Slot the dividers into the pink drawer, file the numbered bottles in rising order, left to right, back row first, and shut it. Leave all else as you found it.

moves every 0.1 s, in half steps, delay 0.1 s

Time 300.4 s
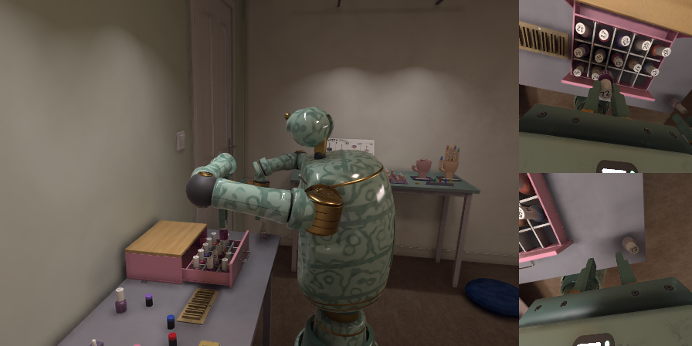C513 R503636607496600500516500599036e555581659 L473621544500600500518500598020e464566472

R526518569499502492500 L529560525
R517522544 L516552512
R509524521502500498500 L506538503
R503516506 L502520500
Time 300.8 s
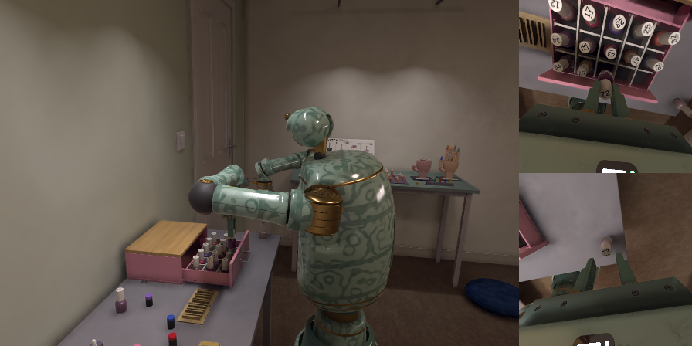C513 R507640617500600500517500599036e566580660 L477632548500600500518500598020e464573476

hold
hold
R502498500
L500500498
hold
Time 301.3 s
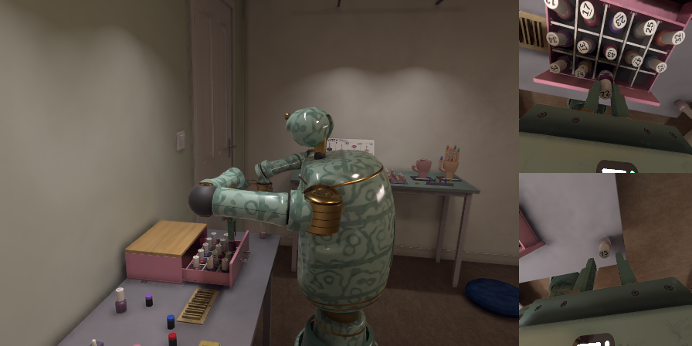C513 R507641618500600500516500599036e566580660 L477633548500600500518500598020e464574476

hold
hold
R500512498 L502514500
R498526496 L502530498
R498540496 L502548498
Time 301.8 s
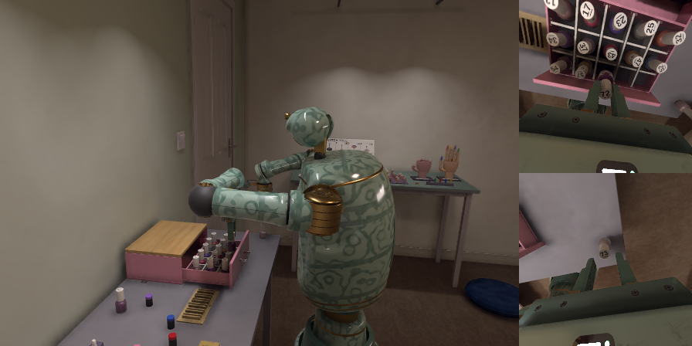C513 R507643617500600500516500599036e565580660 L477635548500600500518500598020e464576476

R500544500 L502554498
R502540500 L502548500
R502528500 L502534500
R500514498 L500522500
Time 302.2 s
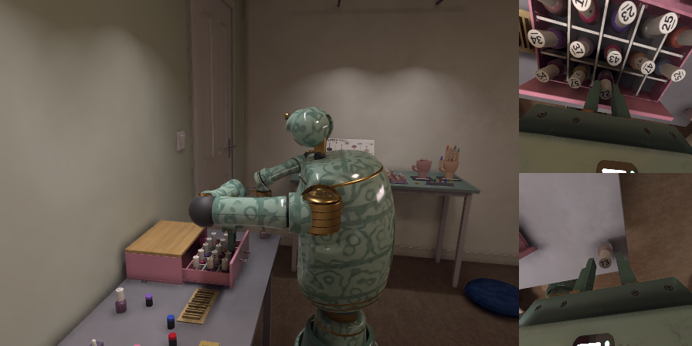C513 R507651617501600500516500599036e564582660 L477646547500600500518500598020e464583476

L500514500
R500500500
hold
hold
hold
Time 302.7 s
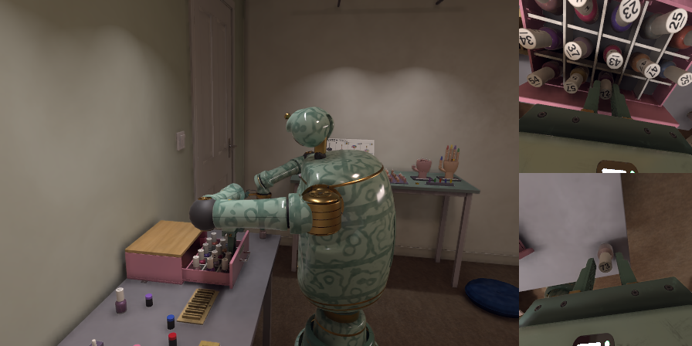C513 R507653617500600500516500599036e563583660 L477648548500600500518500598020e464584476

R500498500500500500463 L502504498500500500511
L502502498
hold
L500496500
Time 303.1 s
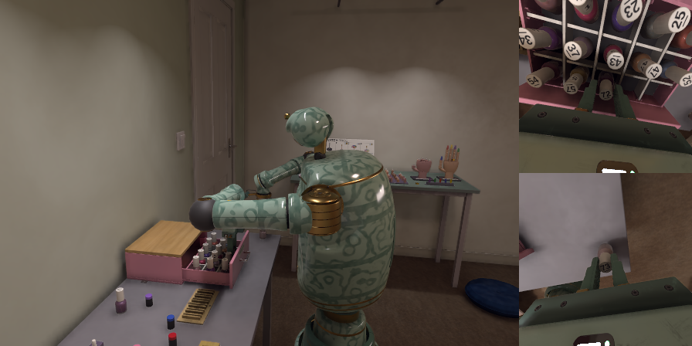C513 R507653617500600500516500599020e563583660 L477648547500600500518500598031e464584476

R502498498
R502494498 L500492500
R502480500 L500478500
R500460500 L500462498
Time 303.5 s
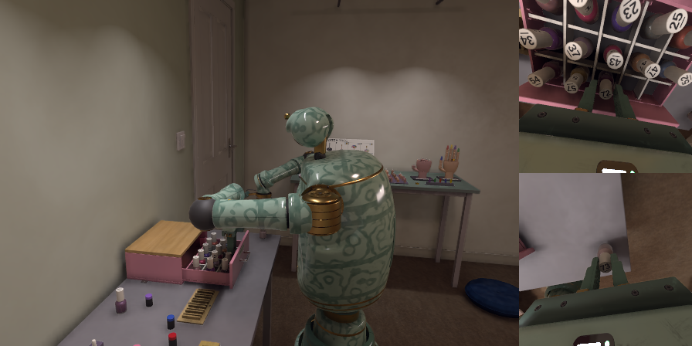C513 R507651617500600500516500599020e564582660 L477646547500600500518500598031e464583476

R500436498 L493448493
R499414494 L480442482500500502500
R496400484500500500500 L455448461500500504500
R488396469 L433462442500500504503
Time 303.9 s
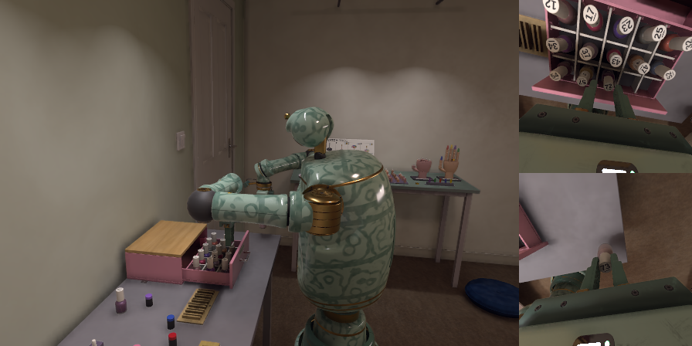C513 R506635616500600500516500599020e564579660 L472635544499600501518500598031e463575471

R475406447 L419476429500500504500
R465424428e396480488 L415486426501500506500
R459446412e376480476 L413494426501500506500
R456464403e373480467 L415496428501500506500
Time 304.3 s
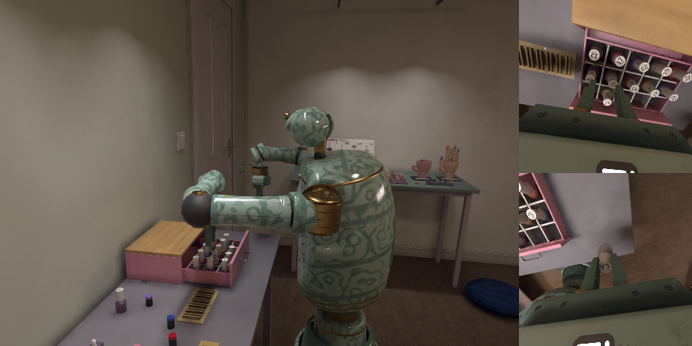C513 R500618602500600501516499599020e545576658 L454631529495600502518499598034e463575455

R451480395e372480453 L415500426499500506500
R451490397e382484444 L415500426499500506500
R451496395498500500500 L415498426501500506500
R453498395 L415498426501500506500
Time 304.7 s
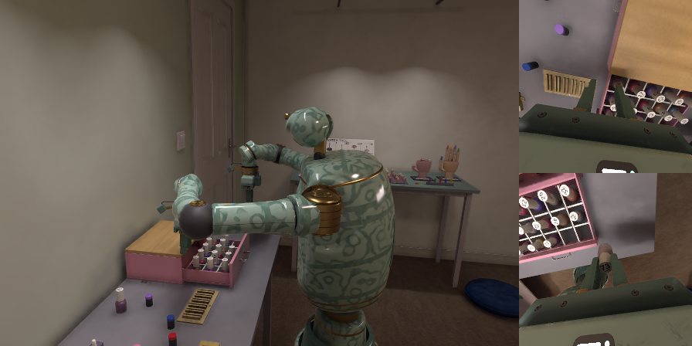C513 R489616581501600501516499599020e518572646 L436631513492600502518500598034e465578444

R456500404 L415500428501500506500
R460506416 L415500428501500506503
R468528435 L417500429501500508500
R478552454 L419502431
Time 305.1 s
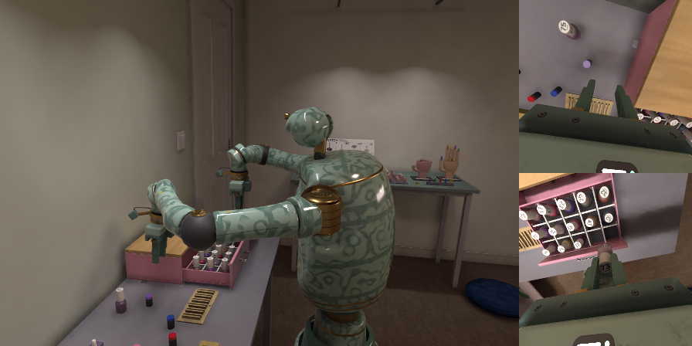C513 R481618563501600501516499599020e503572631 L417632498488599502518500598037e467581438

R487568475 L424506437501500506500
R495572489 L428510440501500506500
R500560496 L435520447501500506500
R500542498 L444528454501500506500
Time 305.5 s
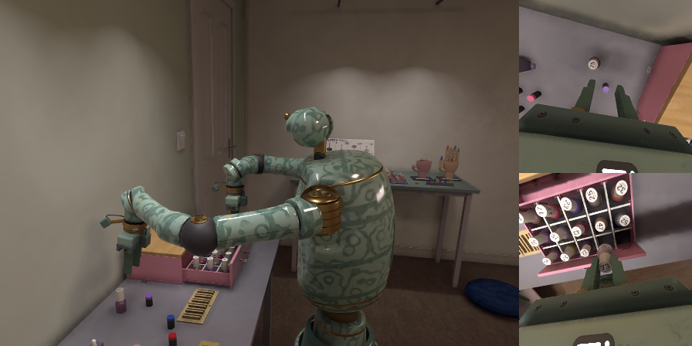C513 R479632560500600500516500599020e501583628 L402634485485599503518500598037e467584438

R500520500 L465530474
L485528490e500508504
R502500502 L498518500
hold
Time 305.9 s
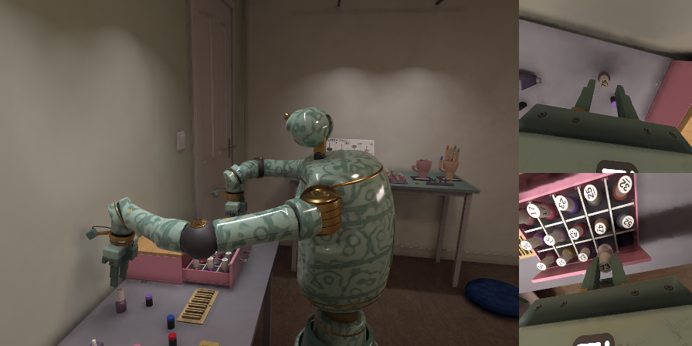C513 R479634560500600500516500599020e501585629 L397640482483599503518500598037e467586439

hold
L500498500
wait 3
R502514500 L502510500
R504530502 L502524498
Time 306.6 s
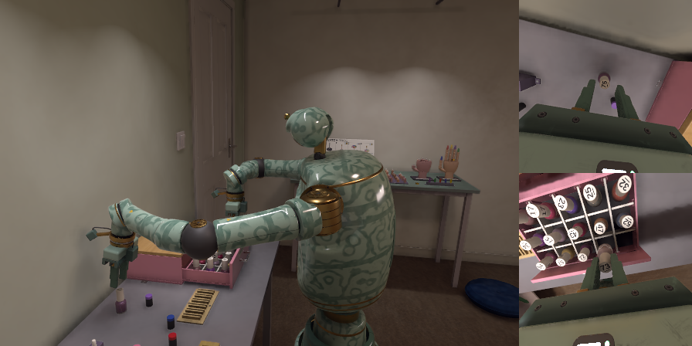C513 R479635560500600500516500599020e501586629 L397640482483598503518500598037e467587439

R504548502 L500540498
R502554502 L500544500
R502546500 L502538500
R502534500e508534497 L502528500
